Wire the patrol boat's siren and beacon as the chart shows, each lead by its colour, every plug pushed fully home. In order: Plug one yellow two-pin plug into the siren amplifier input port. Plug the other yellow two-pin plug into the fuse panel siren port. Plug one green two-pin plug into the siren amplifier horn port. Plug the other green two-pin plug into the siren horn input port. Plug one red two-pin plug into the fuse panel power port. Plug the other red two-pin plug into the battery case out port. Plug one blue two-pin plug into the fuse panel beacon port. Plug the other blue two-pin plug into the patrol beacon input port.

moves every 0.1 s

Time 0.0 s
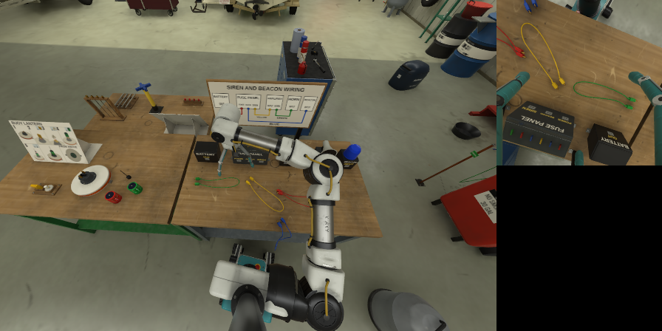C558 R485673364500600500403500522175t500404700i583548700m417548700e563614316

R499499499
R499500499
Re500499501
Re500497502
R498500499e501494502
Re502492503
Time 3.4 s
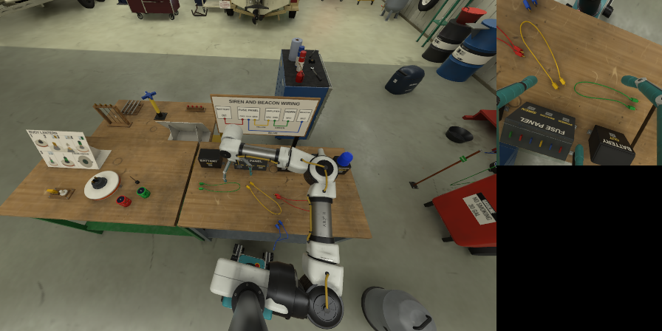C558 R487701367500600500403500522151t500418700i571541700m429541700e567626322

Rt500511500i491495500m509495500
R499501499t500511500i491494500m509494500
Rt500511500i491494500m509494500
Rt500511500i491494500m510494500
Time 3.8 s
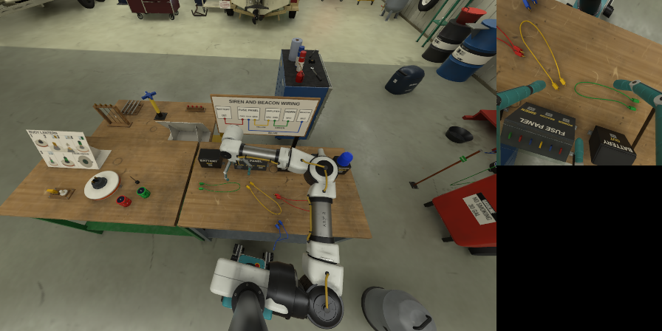C558 R487702367500600500403500522122t500434700i559534700m441534700e568627322

Rt500511500i490495500m510495500
Rt500511500i490495500m510495500
Rt500511500i490495500m510494500
R497498498t500511500i490494500m510494500
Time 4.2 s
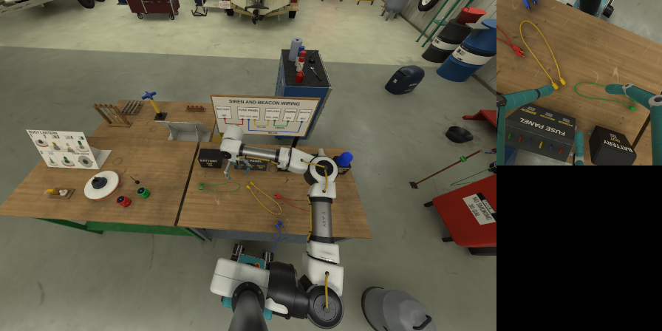C558 R487702367500600500403500522092t500449700i546527700m454526700e568627322

Rt500512500i490494500m510494500
Rt500512500i490494500m510494500
Rt500512500i490494500m510494500
Rt500512500i489494500m511494500
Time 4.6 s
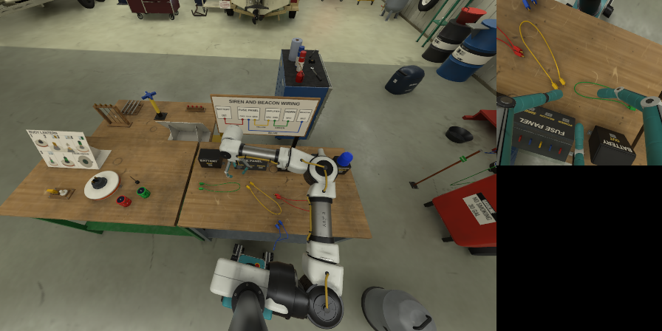C558 R487701367500600500403500522062t500465700i533519700m467519700e567627322

Rt500513500i489494500m511494500
Rt500513500i489494500m511494500
Rt500506500i490494500m510494500
Rt500504500i495497500m505497500
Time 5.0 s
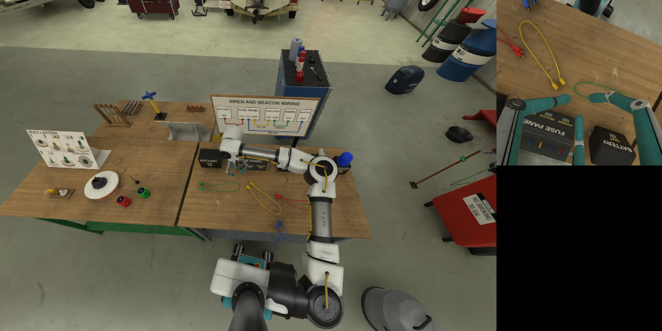C558 R487701367500600500403500522032t500478700i520512700m481511700e567627322

Rt500503499i498498499m502499499
Rt500501500i499499500m501499500 B495504505
B485513514
B472524525
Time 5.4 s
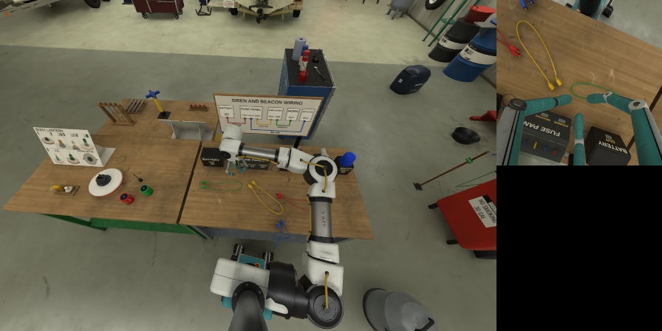C558 R485701367499600500403499523029t500479700i518510700m482510700e565627322

B462532534
B457536539
B457536539
B462531534
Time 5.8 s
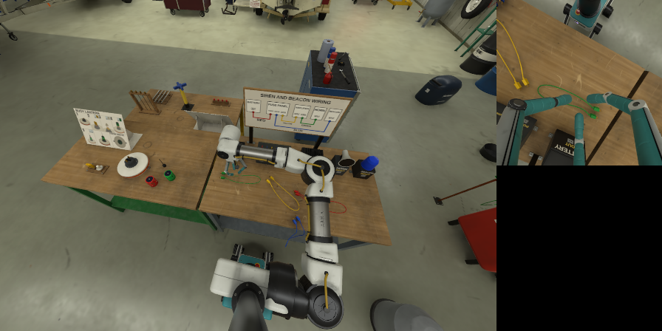C558 R485702367500600500403500522028t500479700i518510700m482510700e569627324

B471522526
B484511515
hold
hold
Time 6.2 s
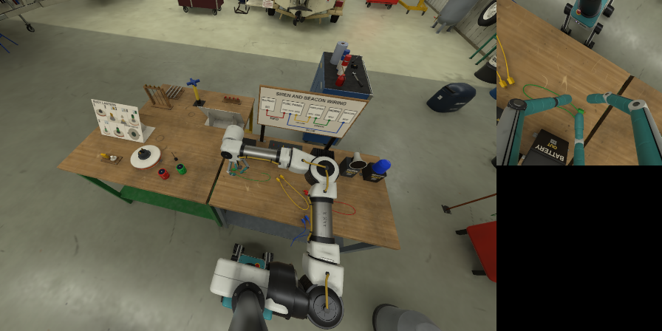C558 R490701367500600500403500522028t500479700i518510700m482510700e572627322

hold
hold
hold
hold
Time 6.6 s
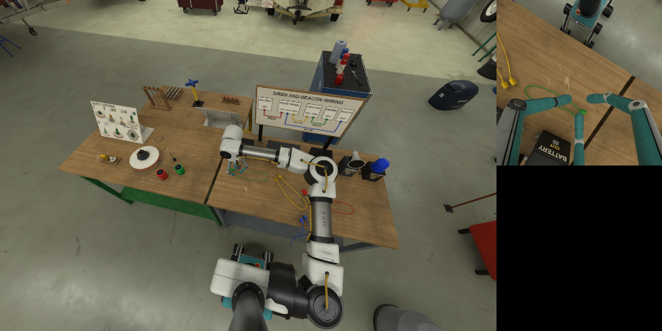C558 R487701367499600500403500522028t500479700i518510700m482510700e567627323

hold
hold
hold
hold
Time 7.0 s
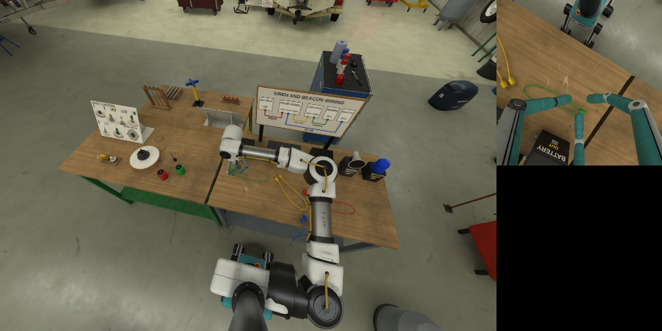C558 R487701367500600500403500522028t500479700i518510700m482510700e567627322

hold
hold
hold
R508506500501502502500
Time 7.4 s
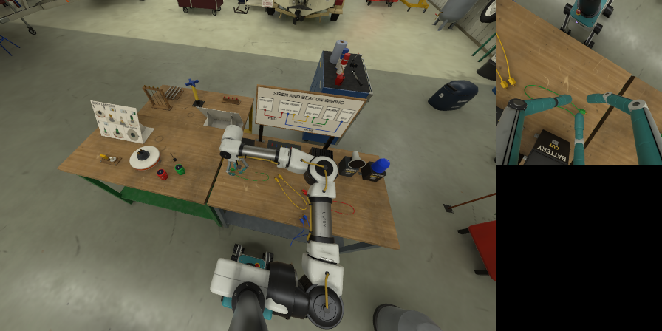C558 R487701367500600500403500522028t500479700i518510700m482510700e567627322

R519513502502504504500
R532521504504510510500
R541525506506515516500
R548529505508520521500
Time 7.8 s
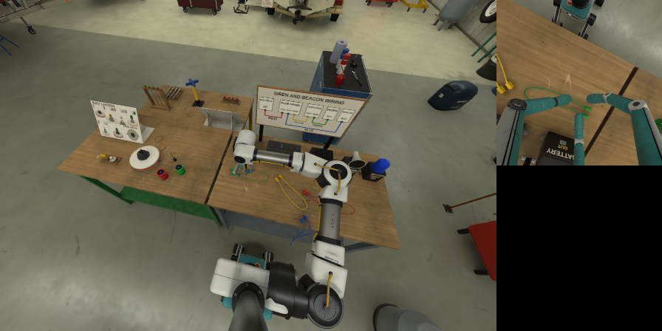C558 R497708369489599505406488533028t500479700i518510700m482510700e581631320

R551532504508523525500e594537466
R552533503508525527500e593542457
R551534503507526528500
R550534503505526528500
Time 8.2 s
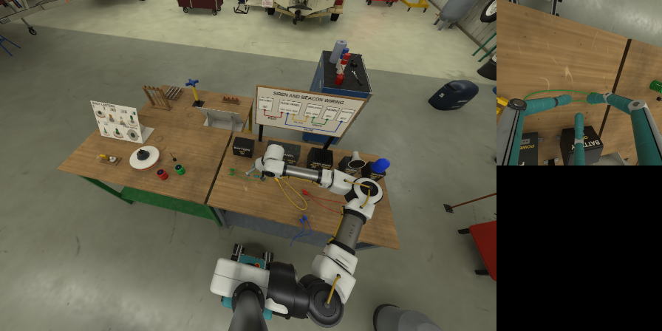C558 R511718372464591520427459554028t500479700i518510700m482510700e610644309

R549535504504526528500
R549535504503526528500
R549535505502526528500
R549536504501527528500
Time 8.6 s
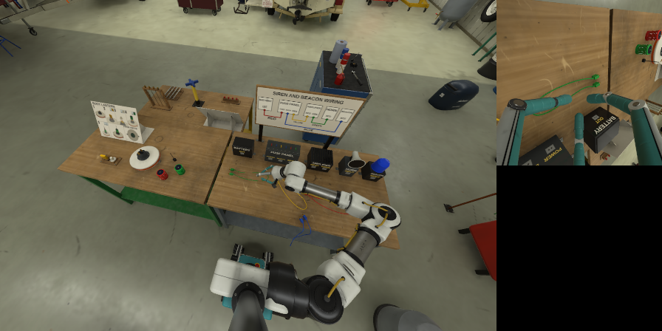C558 R525729375446576536461440570028t500479700i518510700m482510700e629661290

R549537505500527527500
R549538505499528526500
R549538506498528526500
R549538506497529525500
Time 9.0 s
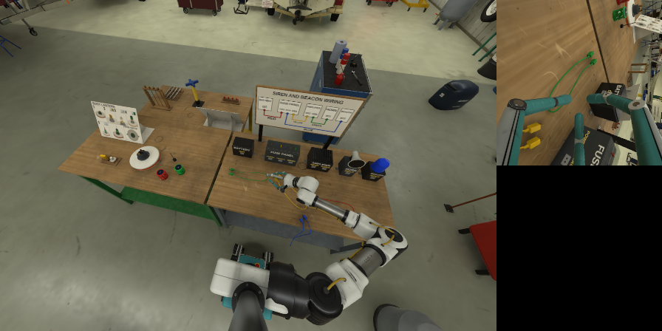C558 R540740379440560553503436577028t500479700i518510700m482510700e638676272

R549539506496529524500
R549540506495530523500
R548541507494530522500
R546540508494529519500
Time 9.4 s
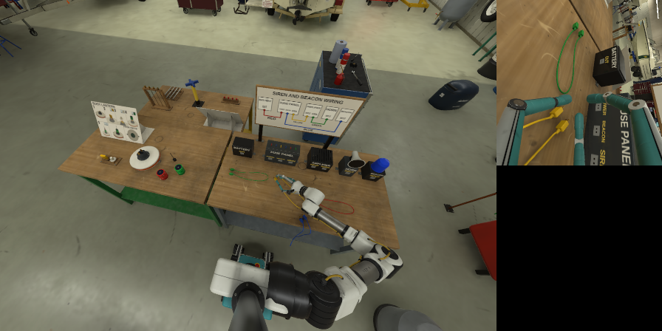C558 R557752383446549568542447573028t500479700i518510700m482510700e638692257

R543538508494526515500
R536533508496519510500
R528526507
R516516505499505502500
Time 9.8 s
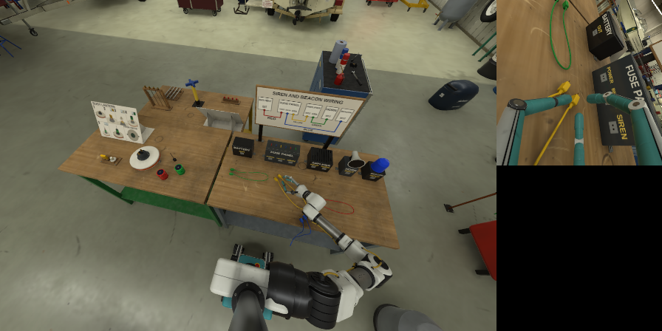C558 R569762386454547575562456565028t500479700i518510700m482510700e633705249

hold
hold
hold
hold
R496502506t500503499i496498499m504498499
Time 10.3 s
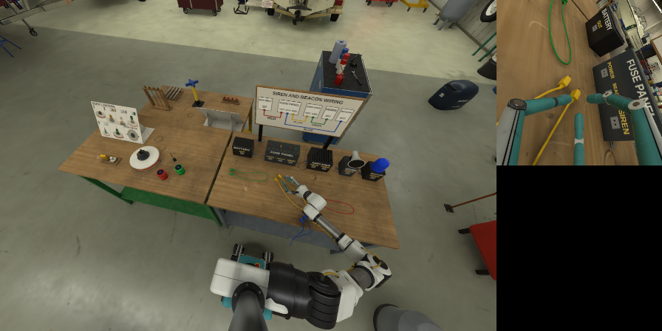C558 R570764387455547576563456565028t500479700i518510700m482510700e633705249

R494505514t500508498i491495497m509495497
R490509524501500500500t500503499i497498499m503498499
R488512530t500498501i502501501m498502501
R484513528
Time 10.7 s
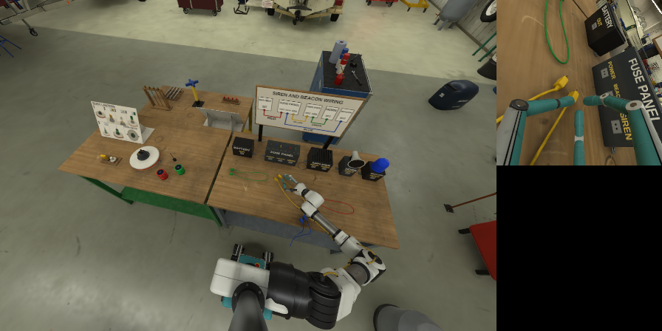C558 R568767393455547576563456565019t500483699i514508699m487508699e629707255

R483513524m497502501
R486514515500500499500
R491514509t500503500i498499500m502498500
R495512503t500505500i496498500m504497500
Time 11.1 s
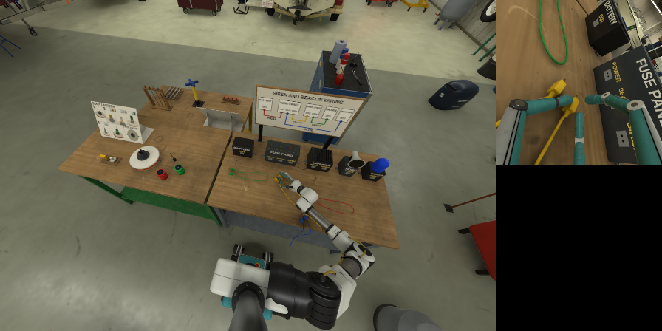C558 R564771399455547576562456564023t500482700i515509699m485509700e625711261

R498509500t500505500i496498500m504497500
R498505499t500505500i496498500m504498500
Rt500501500i496498500m500499500
Rt500505498i495497498m506495498
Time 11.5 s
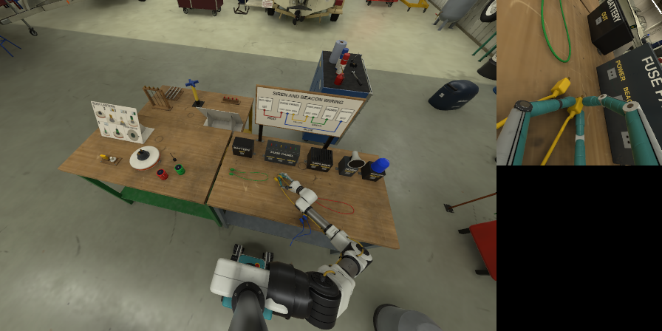C558 R564774400455547576562456564013t500487700i510506699m488508700e623712261

Rt500512495i486492494m515489493
Rt500520492i478487489m524484488
Rt500520492i478487489m524483488
Rm523482488
Ri480488490
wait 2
R503488499499501501500
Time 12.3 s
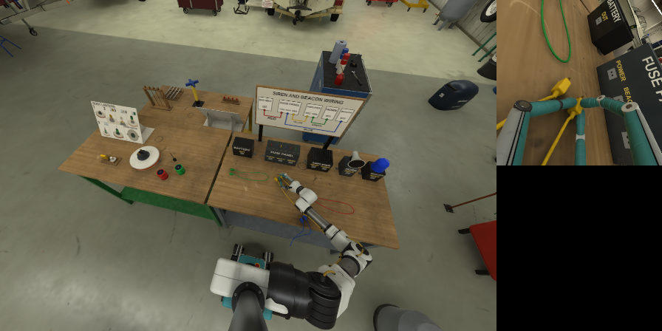C558 R564774400455547576562456564008t500489698i507504698m491508699e624712261

R508477499498502503500
R516464498495507509500t500515495i484491493m519483490
R523460496491511516500t500512496i488493495m515485492e521476491
R530462494489516522500m515484492e520479486
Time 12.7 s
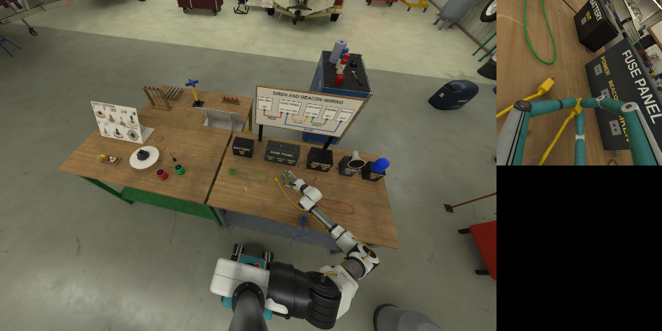C558 R570764399456547577572467561008t500488699i507504698m490507699e627708259

R535467494487518526500e519481483
R537475494488520528500t500513495i488494495e514488481
R539481494488520529500
R540487494489521530500
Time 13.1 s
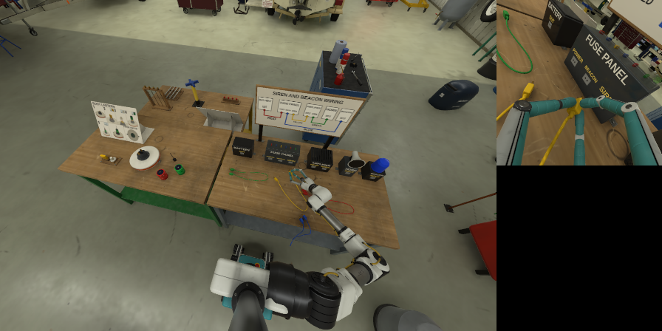C558 R582756398459544580589500546009t500488699i506504698m490507699e632704253

R540490495490521530500
R540494495491521531500
R540497496492520531500t500515495i488493495m517484491
R541500497493520531500
